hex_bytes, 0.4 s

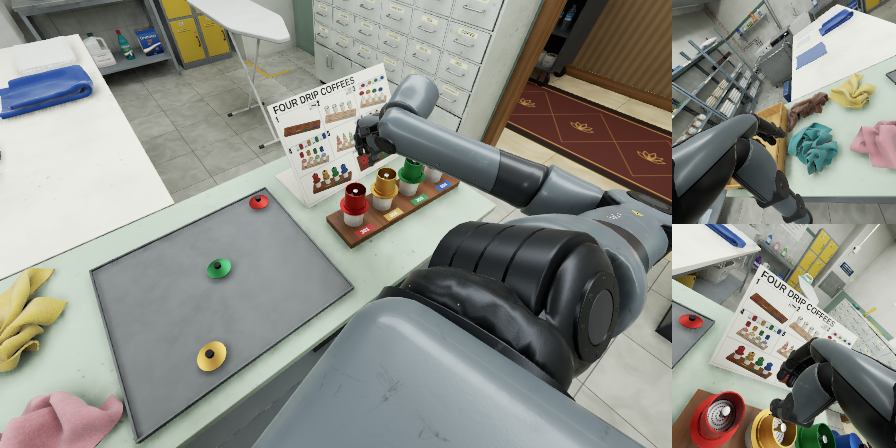R 77 452 592, -2 100 4, -37 -4 93, 26, tips 16 25 123, 25 68 124, 6 68 124, -13 40 67. L -586 295 -209, 1 100 0, 89 0 -46, 96, tips 17 13 122, 29 -106 123, 6 -107 125, -18 -107 121. Base. Head -52 50. Camera 659, 0 77 64, 100 0 0

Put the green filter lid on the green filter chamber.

CCE7728E480281D6E1B8B800800800800800800800800800800800800800800800800800800000800800800800800800800800800800800800800800800800800
